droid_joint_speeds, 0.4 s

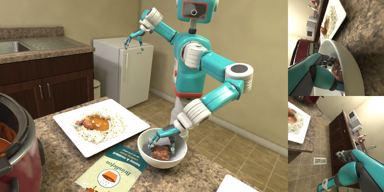R joints 119 14 -80 110 -98 100 -86, 299 35 1156, 0 0 -100, 100 0 0, 63, tips 10 -8 81, 14 69 82, 3 70 83, -8 70 80, -19 69 68. L joints 93 120 -111 92 117 -33 -69, 189 475 947, 9 29 -95, -96 29 0, 59, tips 10 4 82, 14 -65 83, 3 -65 83, -8 -66 81, -18 -64 70. Torso joints 413. Camera 295 936 1360, -6 -89 -45, -100 3 9

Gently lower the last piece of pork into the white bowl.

[0.00, 0.00, 0.00, 0.00, 0.00, 0.00, 0.00, 0.00, 0.000, 0.000, 0.000, 0.000, 0.000, 0.000, 0.000, 0.000, 0.000, 0.000, 0.000, 0.000, 0.000, 0.000, 0.000, -0.42, 0.07, 0.87, 0.28, -0.28, -0.34, 0.75, 0.00, 0.000, 0.000, 0.000, 0.000, 0.000, 0.000, 0.000, 0.000, 0.000, 0.000, 0.000, 0.000, 0.000, 0.000, 0.000, 0.000]
